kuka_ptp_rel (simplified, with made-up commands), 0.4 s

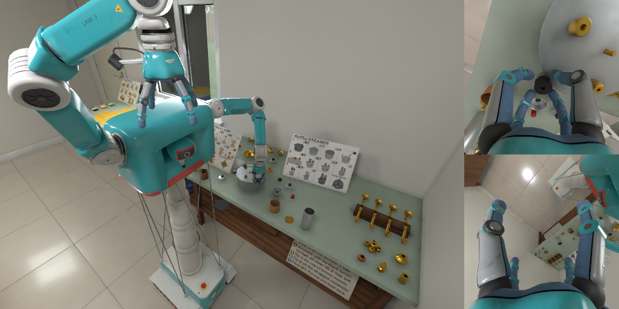R joints 150 56 -107 68 143 -115 -46, 365 -209 787, 0 0 -100, 0 100 0, 126, tips 0 -73 123, 72 0 123, 0 72 123, -72 0 123. L joints 21 82 -67 119 -124 54 -137, 255 419 109, 0 0 -100, -99 16 0, 37, tips 0 26 123, 25 0 123, 0 -25 123, -25 0 123. Torso joints 601. Base. Camera 753 -483 970, -51 66 -55, 79 61 0

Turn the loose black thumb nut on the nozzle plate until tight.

L: PTP_REL {A1 -6.38, A2 -1.61, A3 8.23, A4 -0.21, A5 -0.18, A6 3.28, A7 44.18}
L: GRIP(37.0)
